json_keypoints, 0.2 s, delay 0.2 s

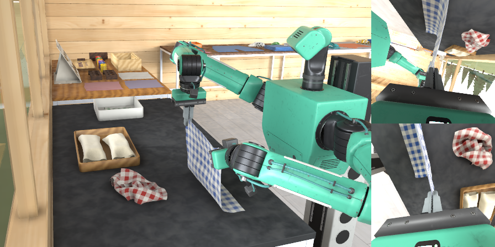R 479 -107 211, -2 -11 -99, 100 0 -2, 2. L 479 173 212, -5 -95 -30, 99 -1 -12, 2. Base. Camera 905 1086 649, -31 -89 -33, -95 32 2
{"right": {"points": [481.2, -93.8, 330.3, 468.1, -106.7, 211.2, 490.0, -106.7, 210.8]}, "left": {"points": [485.2, 287.8, 248.1, 490.2, 173.3, 210.8, 468.5, 173.6, 213.4]}, "base": [0.0, 0.0, 0.000]}

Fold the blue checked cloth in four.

{"right": {"points": [542.5, -94.6, 289.7, 522.3, -108.3, 171.8, 542.2, -108.3, 170.0]}, "left": {"points": [539.6, 288.7, 209.0, 542.7, 174.2, 171.6, 522.0, 174.4, 175.2]}, "base": [0.0, 0.1, 0.000]}
